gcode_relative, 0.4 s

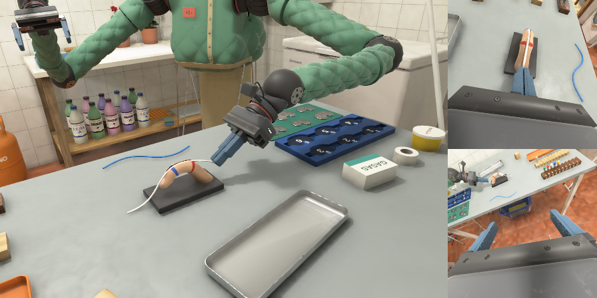R 750 -210 243, 54 63 -55, 72 -69 -7, 110. L 915 366 49, 67 -49 -56, -59 -81 0, 1. Camera 1467 586 374, -83 -31 -45, -34 94 -2

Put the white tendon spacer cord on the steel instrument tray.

T2 G91 G1 X0.5 Y-0.4 Z8.0 A0.0 B0.0 C0.0 S0.0
